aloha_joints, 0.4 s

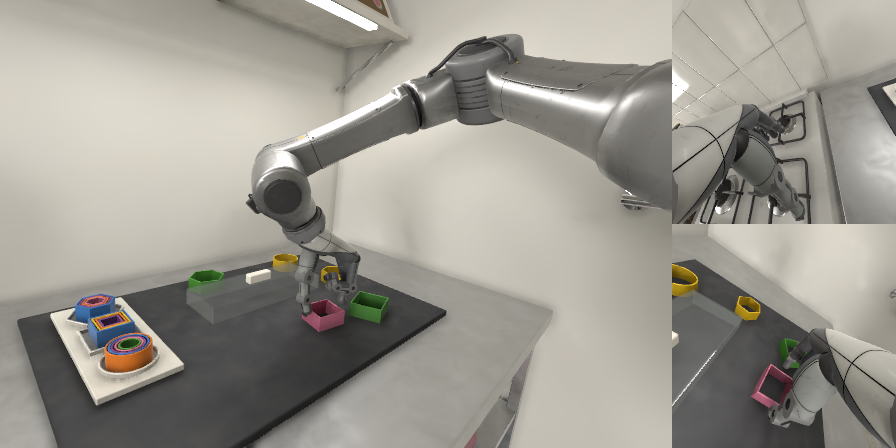R joints 95 87 -115 101 -94 94 -28, 455 -525 51, 0 0 -100, -56 -83 0, 41, tips 12 12 134, 16 90 135, 7 47 80, -11 43 71. L joints 86 35 -57 105 58 -100 79, 674 0 254, 0 0 -100, -100 0 0, 104, tips 9 10 133, 25 -112 135, 7 -113 135, -11 -113 131. Torso joints 670. Base. Camera 291 8 320, 28 -93 -23, -95 -30 9
[1.505, 0.611, -0.996, 1.827, 1.012, -1.746, 1.384, 1.00, 0.009, 0.010, 0.133, 0.025, -0.112, 0.135, 0.007, -0.113, 0.135, -0.011, -0.113, 0.131, 1.663, 1.525, -2.011, 1.760, -1.647, 1.641, -0.488, 0.39, 0.012, 0.012, 0.134, 0.016, 0.090, 0.135, 0.007, 0.047, 0.080, -0.011, 0.043, 0.071, 0.670, 0.000, 0.000, 0.000]

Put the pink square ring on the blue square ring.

[1.505, 0.611, -0.996, 1.828, 1.012, -1.746, 1.384, 1.00, 0.009, 0.010, 0.133, 0.025, -0.112, 0.135, 0.007, -0.113, 0.135, -0.011, -0.113, 0.131, 1.636, 1.510, -2.013, 1.754, -1.653, 1.615, -0.473, 0.28, 0.014, 0.020, 0.134, 0.016, 0.083, 0.135, 0.007, 0.047, 0.080, -0.011, 0.044, 0.071, 0.670, 0.000, 0.000, 0.000]
